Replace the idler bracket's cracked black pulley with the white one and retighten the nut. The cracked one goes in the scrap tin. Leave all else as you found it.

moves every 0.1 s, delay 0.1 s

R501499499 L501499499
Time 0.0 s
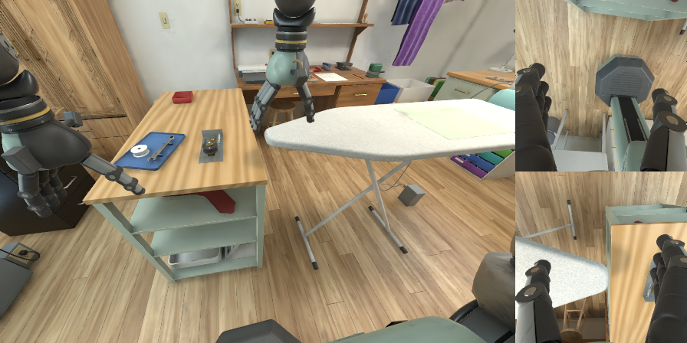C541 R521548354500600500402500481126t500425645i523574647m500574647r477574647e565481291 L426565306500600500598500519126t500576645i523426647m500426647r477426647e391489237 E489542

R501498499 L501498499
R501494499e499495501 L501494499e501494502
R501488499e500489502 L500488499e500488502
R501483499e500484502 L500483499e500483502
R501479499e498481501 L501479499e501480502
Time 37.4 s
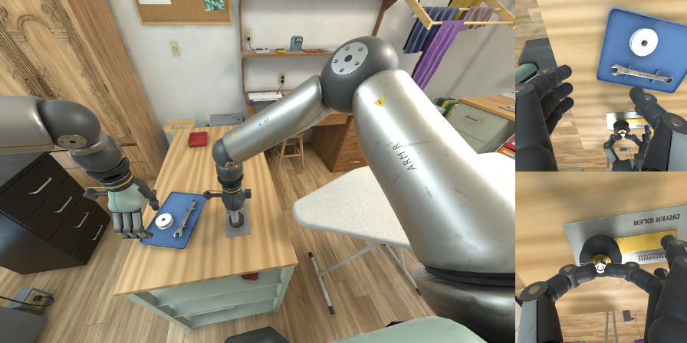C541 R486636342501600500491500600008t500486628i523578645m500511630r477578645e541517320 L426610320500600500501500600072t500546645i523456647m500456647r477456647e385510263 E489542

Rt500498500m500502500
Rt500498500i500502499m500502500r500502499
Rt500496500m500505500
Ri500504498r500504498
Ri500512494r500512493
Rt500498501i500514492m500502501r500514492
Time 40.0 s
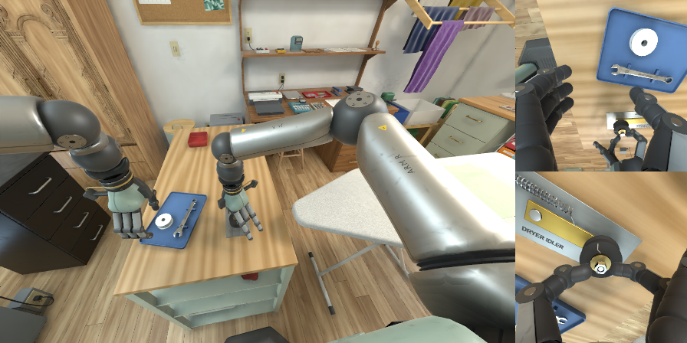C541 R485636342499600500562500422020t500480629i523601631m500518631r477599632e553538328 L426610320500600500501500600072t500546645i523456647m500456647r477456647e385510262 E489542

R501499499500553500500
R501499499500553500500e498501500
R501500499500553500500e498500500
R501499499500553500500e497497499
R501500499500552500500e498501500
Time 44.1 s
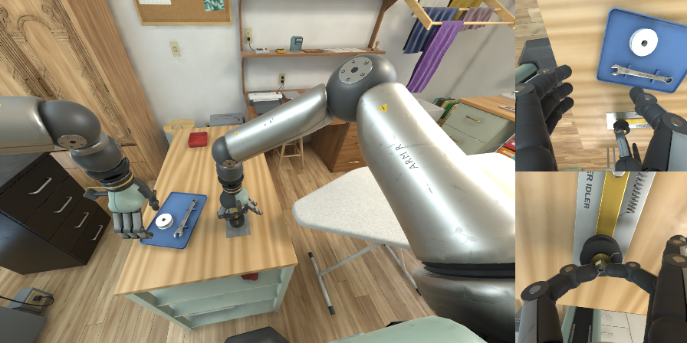C541 R486636342500600500586500551008t500487628i523585642m500512630r477586642e546522323 L426610320500600500501500600072t500546645i523456647m500456647r477456647e385510263 E489542

R501500499500447500500
R501500499500448501500
R501500499500451501500
R501500499500470500500
R501500499500490500500
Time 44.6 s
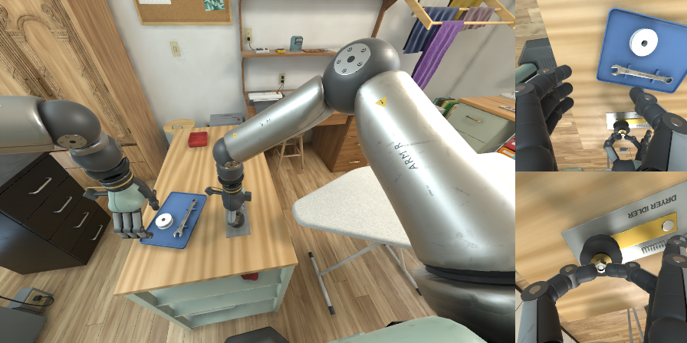C541 R486636342500600500505500600008t500487628i523585642m500512630r477586642e542517320 L426610320500600500501500600072t500546645i523456647m500456647r477456647e385510263 E489542

hold
hold
R501490500
R501481500
R503478503500503500500
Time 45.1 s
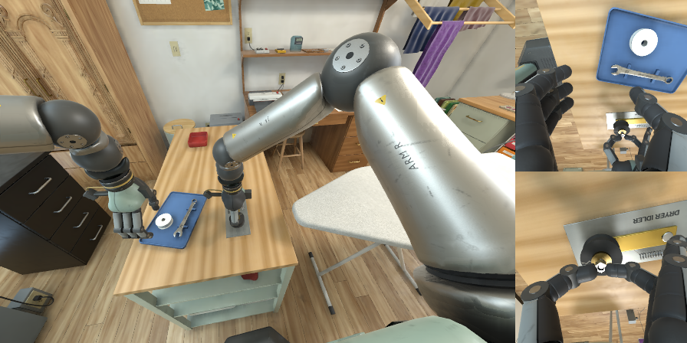C541 R486635342501600500495500600007t500487628i523585642m500512630r477586642e542515319 L426610320500600500501500600072t500546645i523456647m500456647r477456647e385510263 E489542

R506481507500507500500
R512488519500515500500
R519496530500522500500 L503500500
R524499537500527500500 L514503504
R526499540501530500500 L527507509
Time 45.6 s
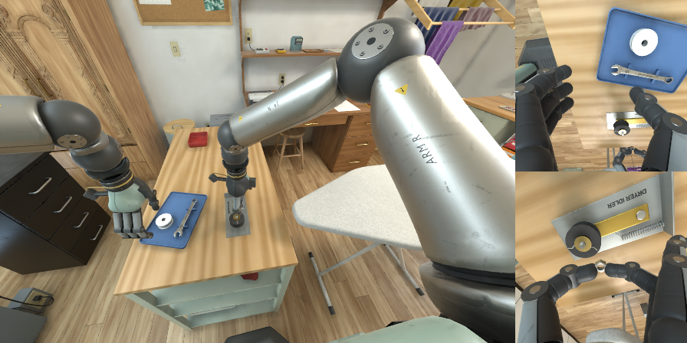C541 R491627350501600500517500599007t500487628i523585642m500512630r477586642e547513319 L426610320500600500501500600072t500546645i523456647m500456647r477456647e386510263 E489542

R527499541501530500500 L537510512
R526500541500530500500 L544511514
R524499539500529500500e508523511 L546512515e534503534
R522499534501526500500e507525511 L546513516
R517499525501520500500e503521508 L546513515
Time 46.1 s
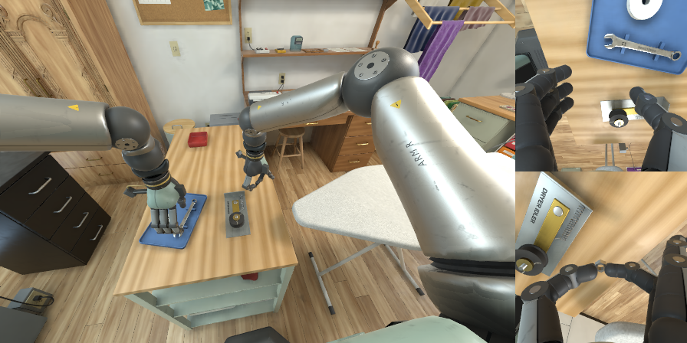C541 R504627373500600499567500574007t500487628i523585642m500512630r477586642e553522324 L446616327500600500501500600072t500546645i523456647m500456647r477456647e398511278 E489542

R511499516501513500500e499515505 L546513515
R506499507501506499500 L546512515501499500500
R502499501 L545512515
R500499499500500500500 L543512514
L540511513
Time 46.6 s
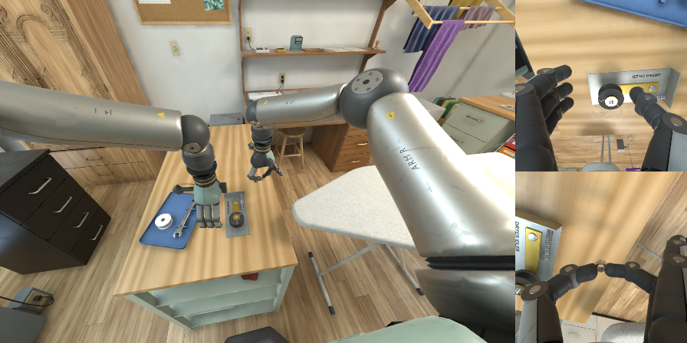C542 R509626381500600500582500558007t500487628i523585642m500512630r477586642e554527326 L471623336500600500500500600072t500546645i523456647m500456647r477456647e419517293 E489542

L531508510
L520505506
L509502502
hold
L499499499
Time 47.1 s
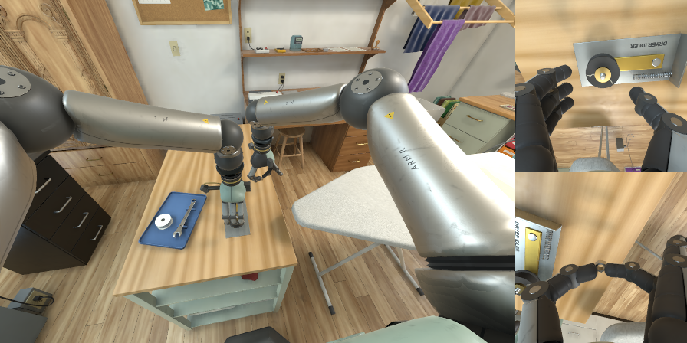C542 R509627381500600500582500558007t500487628i523585642m500512630r477586642e554528326 L486628341500600500500500600072t500546645i523456647m500456647r477456647e432522299 E489542

hold
hold
hold
R499499498 L499499499
L498499499
R499499498
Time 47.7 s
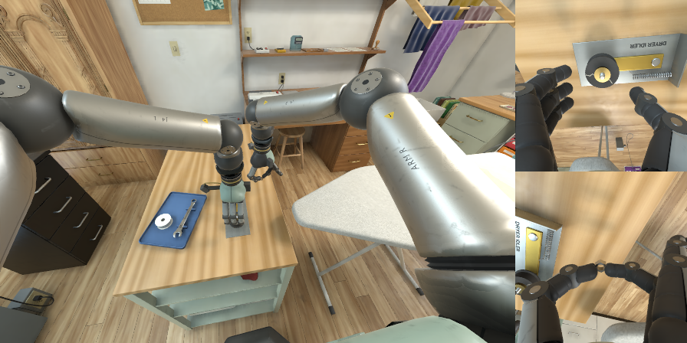C542 R508626381500600500582500558007t500487628i523585642m500512630r477586642e554528326 L486628342500600500500500600072t500546645i523456647m500456647r477456647e432522299 E489542

hold
hold
hold
L499512500
L498524501500501500500
L499525501
